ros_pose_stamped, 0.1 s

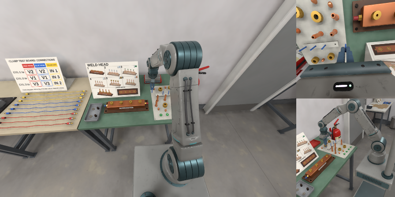R 589 89 115, 0 0 -100, -2 100 0, 5. Base. Head -2 50. Camera 1 147 678, 65 -3 -76, -4 -100 0
pose: {position: {x: 0.5895, y: 0.0888, z: 0.1153}, orientation: {x: 0.012, y: -1.000, z: 0.001, w: 0.002}}
gripper: {position: 0.0045}
base: {forward: 0.0000, left: 0.0000, turn_left: 0.000}
head: {pan: -0.042, tilt: 0.866}

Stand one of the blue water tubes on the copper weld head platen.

pose: {position: {x: 0.5746, y: 0.1376, z: 0.1262}, orientation: {x: 0.012, y: -1.000, z: 0.000, w: 0.002}}
gripper: {position: 0.0000}
head: {pan: -0.041, tilt: 0.866}
